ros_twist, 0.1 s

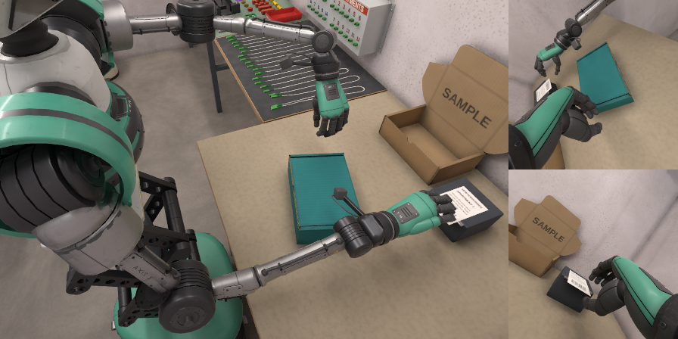R 658 -306 109, 74 0 -67, 67 -1 74, 35, tips 15 22 125, 21 72 126, 4 72 125, -12 72 121, -27 75 110. L 547 5 140, 2 18 -98, 8 98 18, 15, tips 15 -31 125, 21 -62 125, 4 -61 126, -13 -62 122, -27 -64 109. Base. Camera 189 -517 693, 20 62 -76, 94 -34 -4

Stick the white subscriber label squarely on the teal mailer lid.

right_twist: {linear: {x: 0.093, y: -0.007, z: -0.067}, angular: {x: 0.00, y: 0.00, z: 0.00}}
right_gripper: {position: 0.035}
right_thumb: {thumb_x: 0.000, thumb_y: 0.000, thumb_z: 0.000}
right_index: {index_x: 0.000, index_y: 0.000, index_z: 0.000}
right_middle: {middle_x: 0.000, middle_y: 0.000, middle_z: 0.000}
right_ring: {ring_x: 0.000, ring_y: 0.000, ring_z: 0.000}
right_little: {little_x: 0.000, little_y: 0.000, little_z: 0.000}
left_twist: {linear: {x: 0.000, y: 0.000, z: 0.000}, angular: {x: 0.00, y: 0.00, z: 0.00}}
left_gripper: {position: 0.015}
left_thumb: {thumb_x: 0.000, thumb_y: 0.000, thumb_z: 0.000}
left_index: {index_x: 0.000, index_y: 0.000, index_z: 0.000}
left_middle: {middle_x: 0.000, middle_y: 0.000, middle_z: 0.000}
left_ring: {ring_x: 0.000, ring_y: 0.000, ring_z: 0.000}
left_little: {little_x: 0.000, little_y: 0.000, little_z: 0.000}
cmd_vel: {linear: {x: 0.000, y: 0.000}, angular: {z: 0.00}}
